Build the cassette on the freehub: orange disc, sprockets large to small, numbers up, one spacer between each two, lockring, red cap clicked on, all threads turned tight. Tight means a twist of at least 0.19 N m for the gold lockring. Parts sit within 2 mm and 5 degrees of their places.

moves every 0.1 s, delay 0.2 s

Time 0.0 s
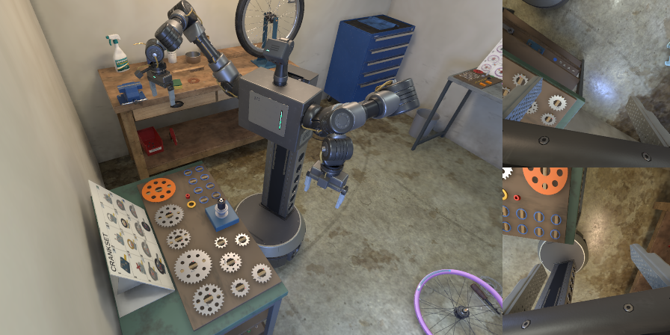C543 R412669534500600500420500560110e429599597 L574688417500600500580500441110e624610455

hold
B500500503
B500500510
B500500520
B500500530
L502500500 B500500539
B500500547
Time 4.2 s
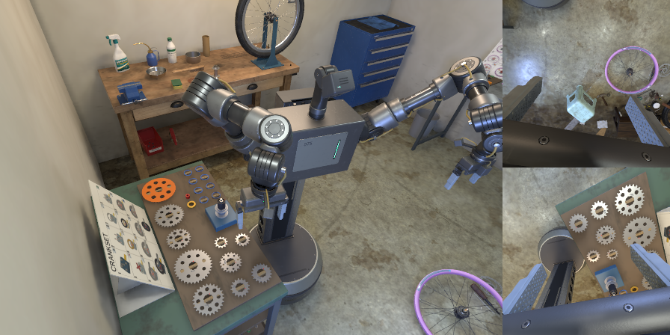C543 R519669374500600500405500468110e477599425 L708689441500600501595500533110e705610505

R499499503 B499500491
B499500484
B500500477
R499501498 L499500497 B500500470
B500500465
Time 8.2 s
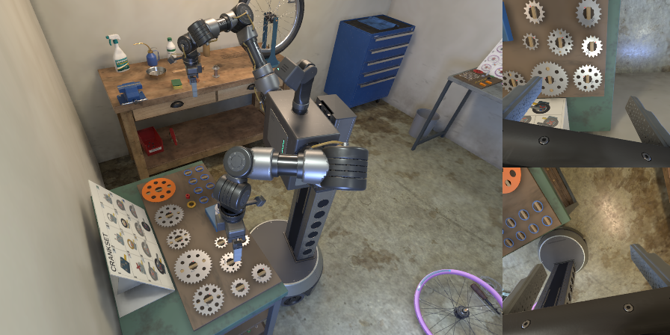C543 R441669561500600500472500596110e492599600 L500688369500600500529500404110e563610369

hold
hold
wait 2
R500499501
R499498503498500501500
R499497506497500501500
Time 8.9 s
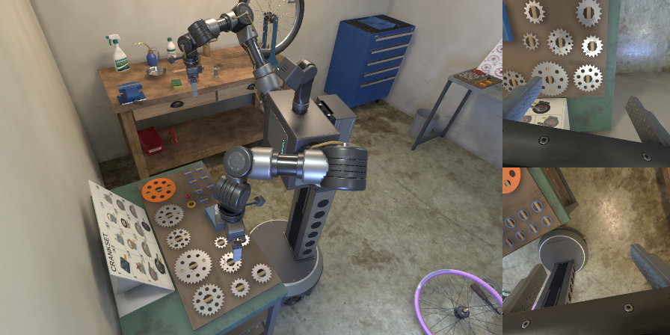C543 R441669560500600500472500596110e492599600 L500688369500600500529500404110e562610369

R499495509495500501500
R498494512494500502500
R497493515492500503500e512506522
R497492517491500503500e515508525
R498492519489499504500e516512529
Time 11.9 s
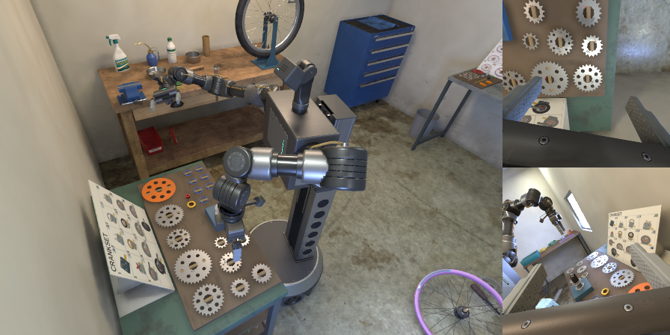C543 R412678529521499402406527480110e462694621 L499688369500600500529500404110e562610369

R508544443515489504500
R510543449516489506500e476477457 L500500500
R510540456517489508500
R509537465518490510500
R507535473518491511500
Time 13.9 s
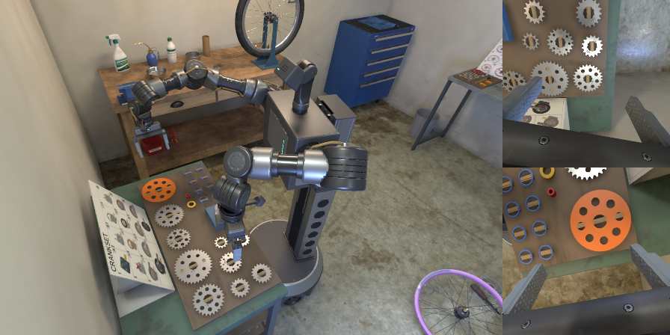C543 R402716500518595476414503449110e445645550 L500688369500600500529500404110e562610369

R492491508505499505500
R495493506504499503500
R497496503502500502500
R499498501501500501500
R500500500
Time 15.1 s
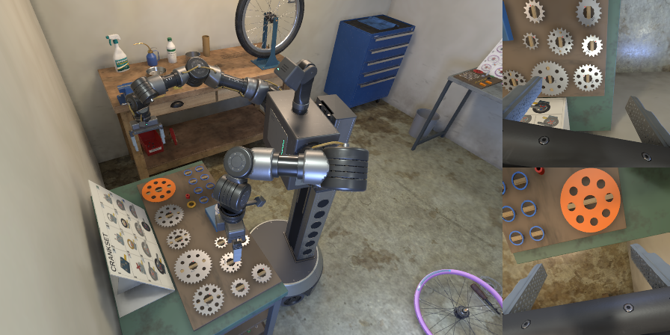C543 R398712504509598485414500448110e448640545 L500688369500600500529500404110e563610369

L503496494502501506500
L504495493503501507500
L505495492503501508500
L505495491504501510500
L504496491504502511500
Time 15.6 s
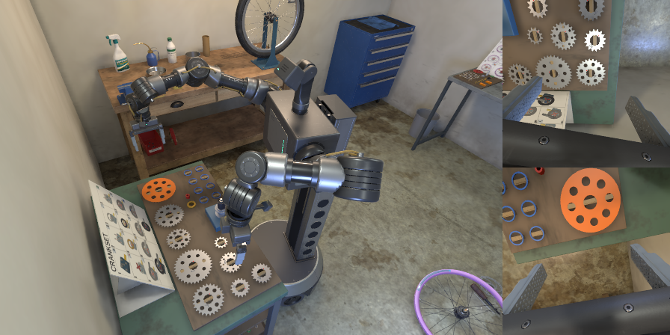C543 R398712504509598485414500448110e448640545 L501687366492600503527506404110e570613365

L503496492504502513500
L502496493504503514500
L501497494505504515500
L499497496505505516500
L496498498505506517500
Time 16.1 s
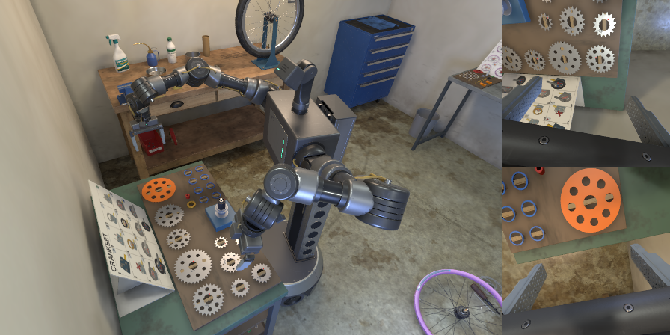C543 R398712504509598485414500448110e448640545 L503684362469594512520519404110e585625358

L492497500505507518500
L488496503505508519500
L484495508504509520500
L480493512504510521500
L475490517504511522500
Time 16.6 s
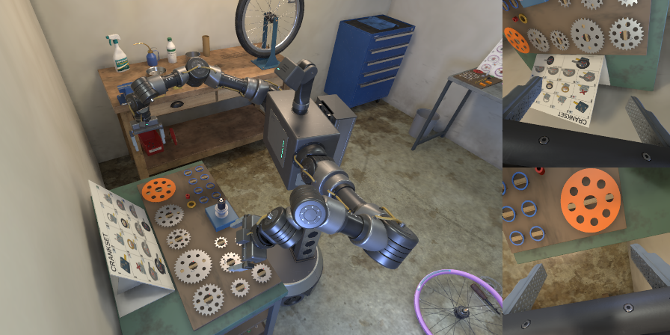C543 R398712504509598485414500448110e448640545 L499683361444578526501531405110e596649349

Re500500499 L471486522503512523500e478555491
L468483527502513523500e467552492
L465481532503514522500e453551495
L461482539505516519500e443546499
L456488546507517515500e435537503
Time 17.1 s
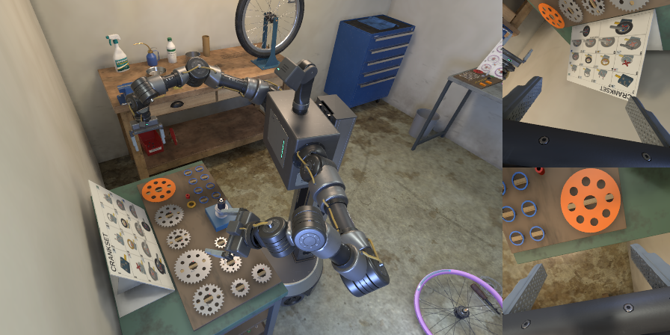C543 R398712504509599485415500448110e448640545 L486676372425551543468530410110e588678344

L452496554508519509500e429528508
L450506561509520502500e426519513
L452514566508520496500e427509517
L457519568506519493500e433502520
L463521569503519491500e437495523
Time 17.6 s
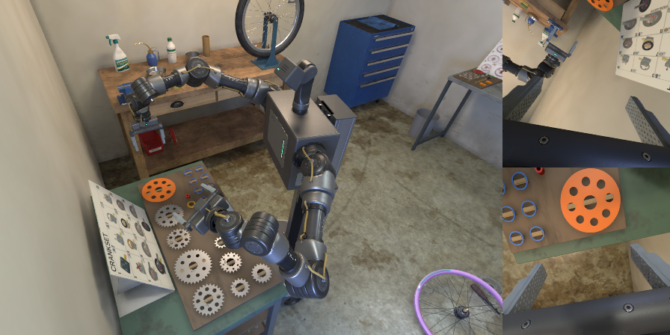C543 R398712504509599485414500448110e448640545 L465673395434531569439532427110e554695346

Re501497502 L468522571500518490500e439489526
L472524572497517490500e442484530
L477524571494516491500e445479533
L482525567491515491500e450473535
L486527563489513492500e453470536
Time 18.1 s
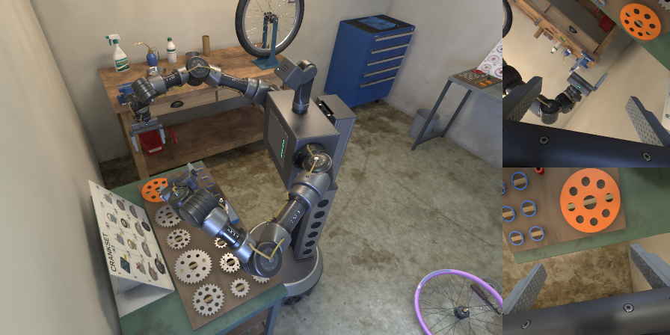C543 R398712504509599485414500448110e448639546 L444685434469537587424546454110e520691359

L490528556487511493500e460468536
L492529549485510494500e464465538
L493529541483509496500e468465540
L493528533482508497500e472465542
L493526524481506498500e477465542
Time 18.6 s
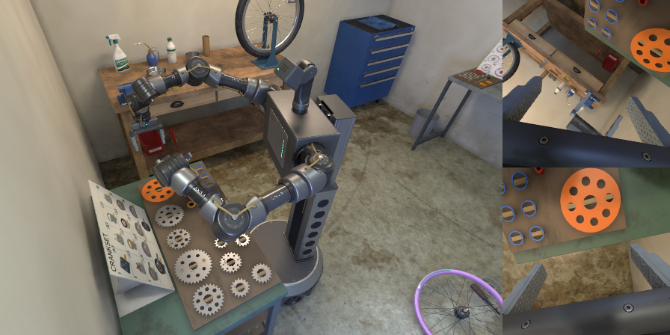C543 R398712504509598485414500448110e448639546 L438699464494558581420546461110e497676378

L492523517481504499500e482464541
L491520510481503501500e487465538
L490517504481503502500e490468537
L489513498482502503500e493471535
L488510495483501504500e495473533
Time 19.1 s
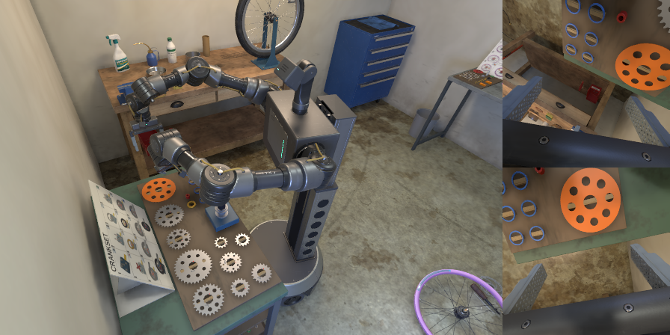C543 R398712504509598485414500448110e448639546 L434711474503581558417534456110e486658398

L487506492484500504500e498475530
L488502490485500504500e499478529
L488500489486500504500e500481527
L488498489487500504500e501483525
L489497490489500504500e502485520
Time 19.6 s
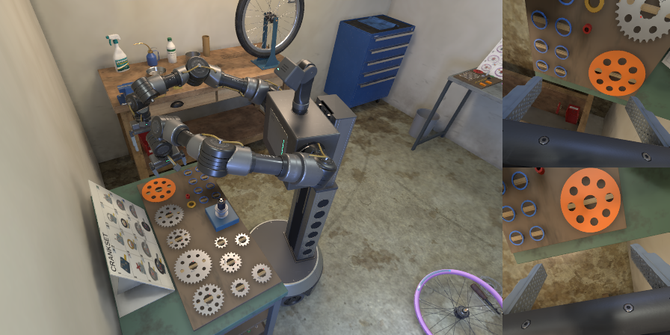C543 R398712504509598485414500448110e448639546 L428714470498594533415516450110e484645415

L491496491491500504500e502488516
L493495492493499503500e502490513
L495496494495499502500
L496497496496500502500
L498499498
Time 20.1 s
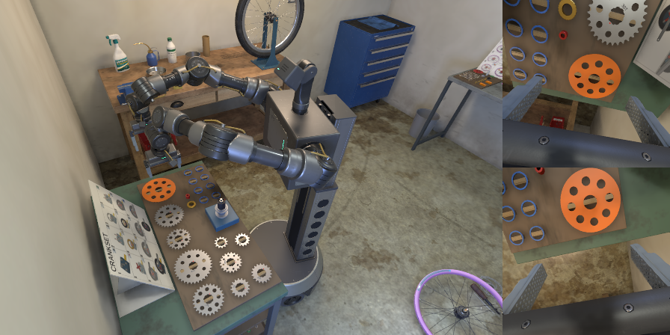C543 R398712504509598485414500448110e448639546 L423713466493598518414503448110e485638425

hold
hold
R499500495 L495499501
R497499489500500500493 L490500502500500500493
R494500483 L483500503
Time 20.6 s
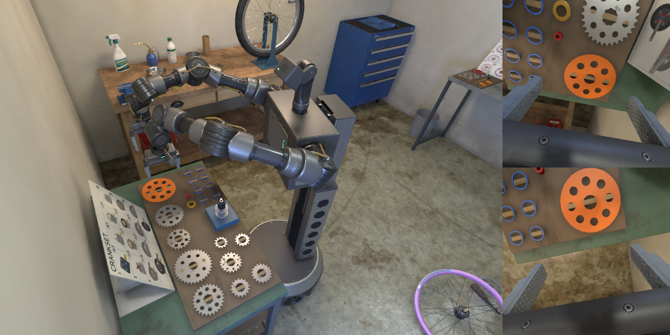C543 R398712504509598485414500448110e448639546 L422712465491598515414500448110e485637426

R493501480 L479501504
R495504484 L483504503
R498509492 L492509502
R500520499 L499519501
R500530500 L501530501
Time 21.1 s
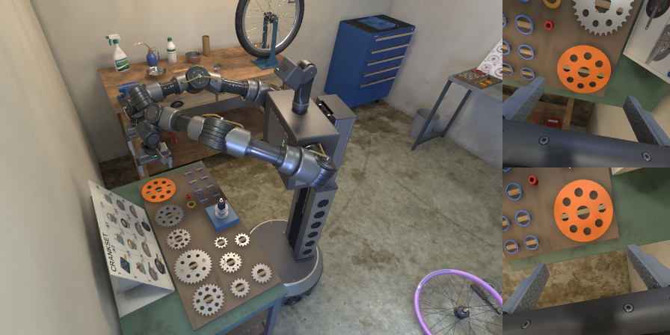C543 R395713497509598485415500448103e450643534 L414713466491598515414500448103e483641438

R500538500 L500538500
R499541500 L499541499
R499541500 L499541500
R500541500 L500541500
R501541500 L501541500
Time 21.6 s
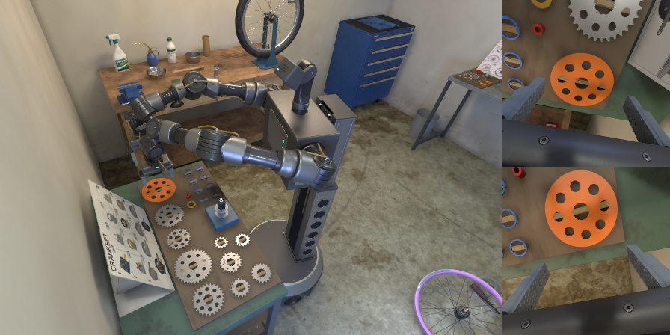C543 R395730496509598485415500448103e446651537 L414730466491599515414500448103e480650435

R501541500 L501541500
R500538500 L500538500
R499534500 L500534500
R500524500 L500523500
R501513500 L500513500
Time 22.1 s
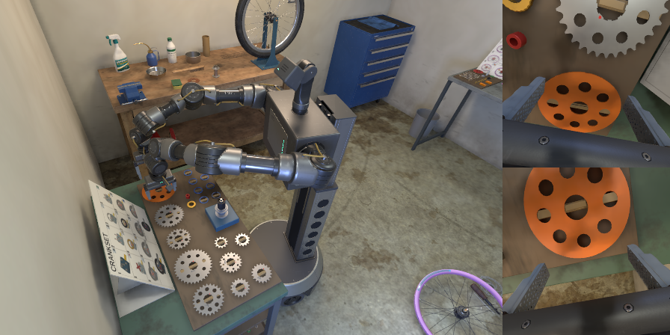C543 R395750497509598485414500448103e443665538 L414750466491599515414500448103e477664434

R501504500
L501501500
R500500500
L500500500
hold
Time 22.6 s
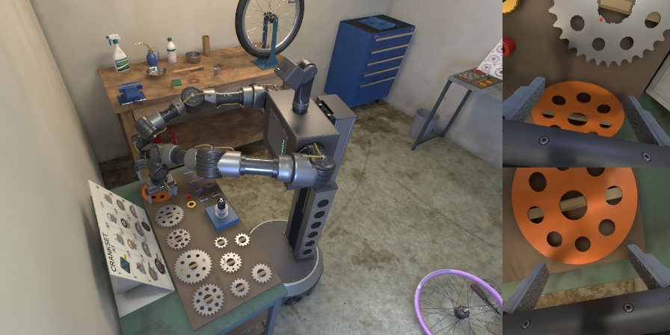C543 R395755497509598485414500448103e443669538 L414755466491599515414500448103e477669434

R500501500 L500501500
R500504501 L500504500
R500508501 L500508499
R500512501 L500513499e500505501
R500511500 L500512500
R500506500 L500507501
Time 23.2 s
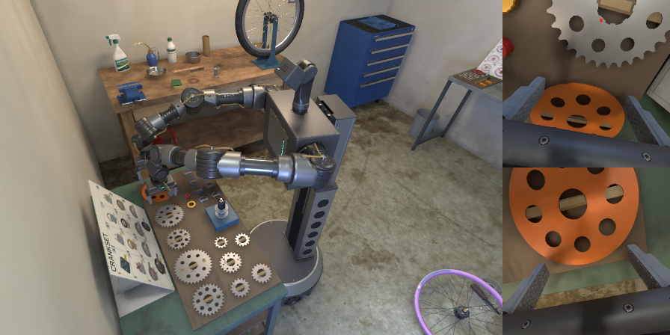C543 R395757497509598485415500448103e443671537 L414756466491599515414500448103e477670434

R501501500
R502500499 L500500501
R502500497 L499500503
R503500494 L497500506
R504500493 L496500507
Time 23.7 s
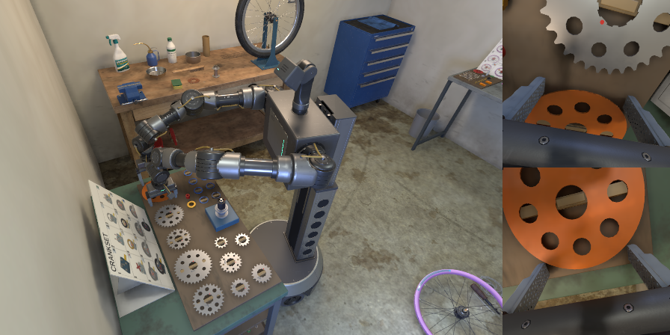C543 R395760497509598485414500448103e443673537 L414760466491598515414500448103e476671435

R504499493 L496500507
R505497493499500500493 L497497507501500501493
R506493492 L498492507
R513484494498501499500 L503481508502501501500
R524471496498503498500 L513469509502503501500
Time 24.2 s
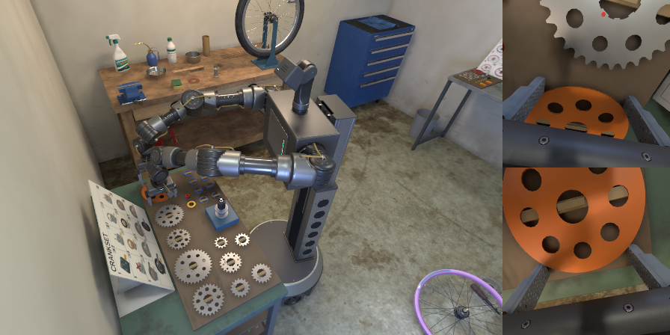C543 R396760496508599487414500449103e443672537 L413761467492599514414500449103e476672439

R536462499498505498500e496466542 L522461511502506502500
R544460500497507499500 L529460513502508502500
R548462501497507498500 L533461513502509501500
R548463501497507498506 L533463514503509501505
R548464501497508498500 L533464514503509501500e511469478
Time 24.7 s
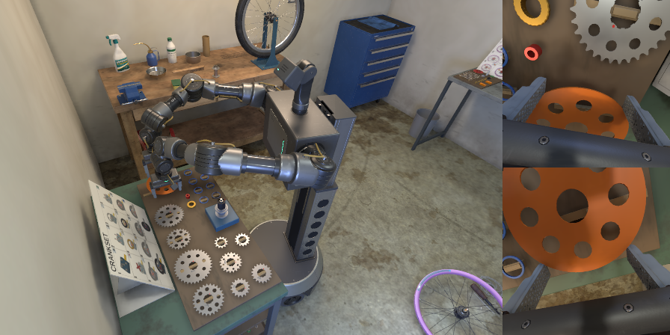C543 R407746498506599487410499456100e441660553 L421747468493599513411499455101e478659429

R549465500497508498500 L534465514503509500500
R551469501497508498500e506483525 L537468515503510500500
R554477501497509498500e508479521 L539476516504511500500
R557486501497509499500e508482518 L541485516504512500500
R558493501497510499500e505491514 L543493517504512500500
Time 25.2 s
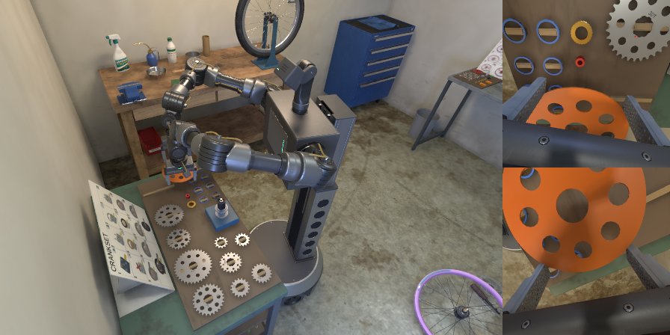C543 R429730503504599486404499470100e443649571 L439730471495599513405499468100e484644418

R558497501497510499500e503496509 L543497517503512500500
R554498501497509499500e502496504 L541498518503511500500
R545499500497507499500e501496500 L534499517504510499500
R530498497496504499500 L523498514504507499500
R516499493496502499500 L512499511
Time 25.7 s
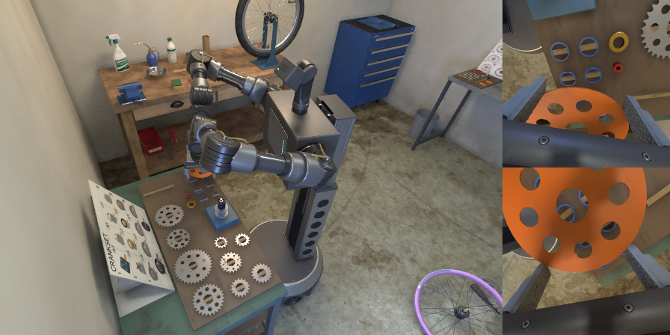C543 R454726507501599486401499487099e446643576 L458727474497599514401499485100e487639412

hold
R502499492
R501498492497499500500
hold
hold
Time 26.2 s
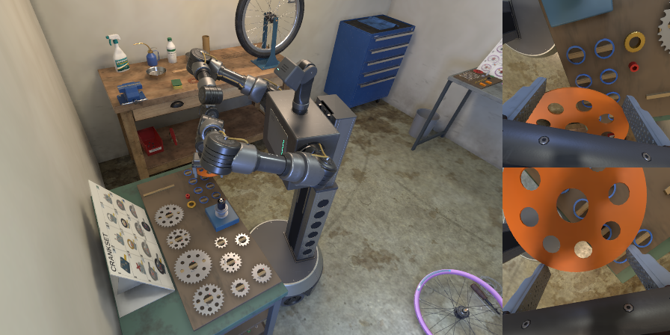C543 R464726509501599485400500494099e447642576 L466727476499599514400500492100e488638411

hold
hold
B500500508
B500500522
R502499490 B500500537
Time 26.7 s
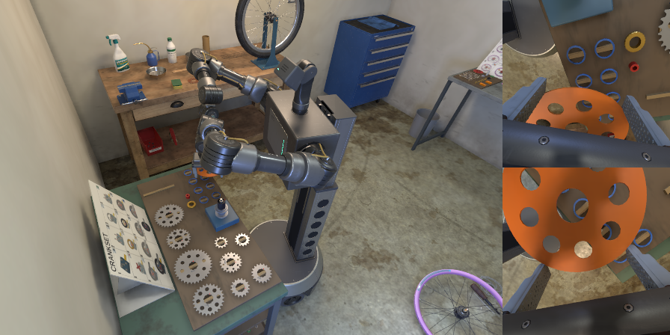C543 R464726509501599485400500494099e447642576 L466727476499599514400500491100e488638411

B500500550
L500498507 B500500561
L500498508 B500500568
R503498491 B500500570
B500500569
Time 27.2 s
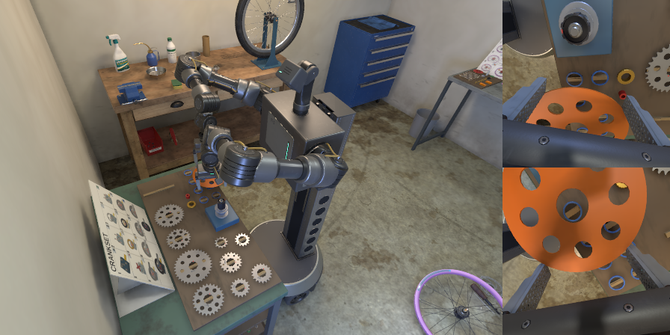C543 R465726490504599486403500476099e437642556 L473727458496599514403500474100e503638399

B500500566
B500500557
B500500547
B500500535
R504499494 B500500519
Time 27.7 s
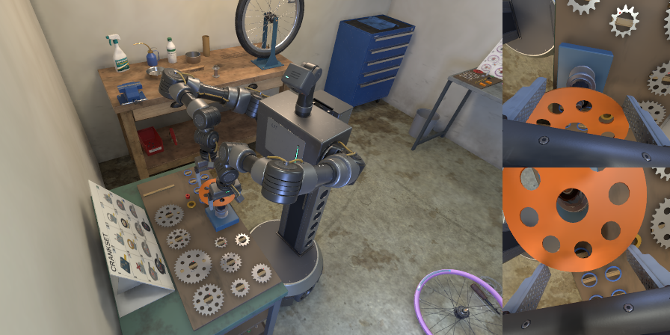C543 R472726465507599488412500453099e429642521 L488727435493599513413500451100e532638386

hold
R503499495 L494499511
hold
hold
hold
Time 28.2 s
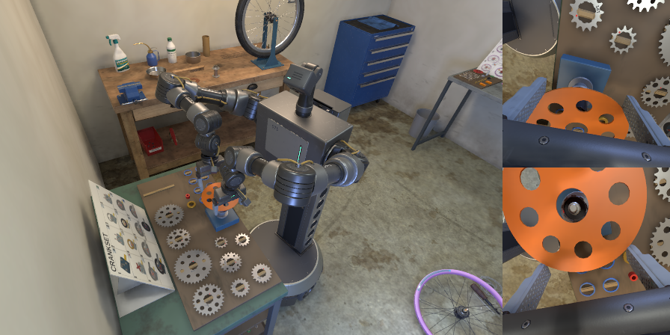C543 R474726460508599488414500449099e428642512 L491727432492599512415500447100e540638384

R506500492 L497500508
R506502493 L496502508
R505510493 L496509508
R505516493 L495516509
R505516493 L496516508
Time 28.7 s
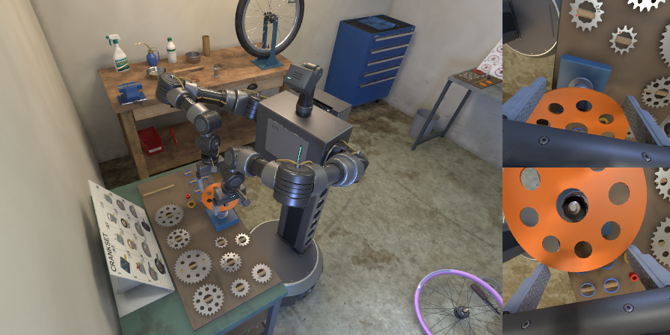C543 R474727461508599488414500449099e427643512 L491728432492599512415500447100e540639384

R505511493 L496512508
R505505493
L496501509
hold
hold
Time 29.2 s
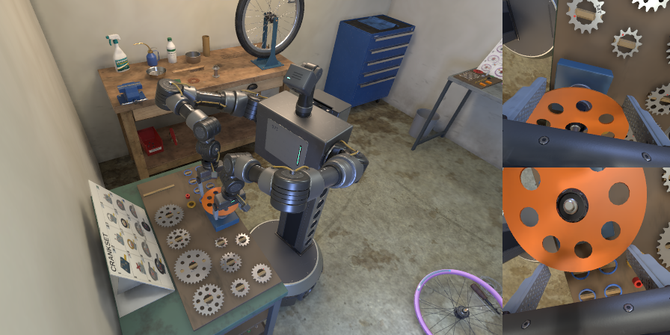C543 R474734461508599488414500449099e426648510 L491734432492599512415500447100e538644383

hold
R506499493 L497499508
hold
R507499493 L497499509
R506500493 L497500509
L496501509
